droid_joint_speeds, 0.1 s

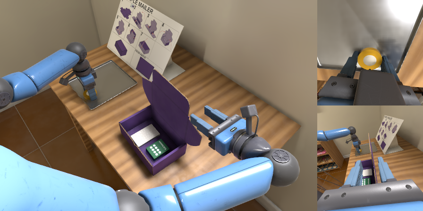R joints 22 19 77 76 -108 91, 534 -174 276, 7 96 -26, 100 -8 -1, 40. L joints 21 2 81 0 -84 -26, 418 348 17, 0 0 -100, -8 -100 0, 59. Torso joints 768. Base. Camera 203 -388 774, 41 49 -77, 76 -64 0

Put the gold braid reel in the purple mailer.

[0.01, -0.01, 0.01, 0.00, -0.01, 0.00, 0.57, -0.01, -0.10, 0.47, 0.00, -0.37, 0.01, 0.38, 0.000, 0.000, 0.000, 0.00]
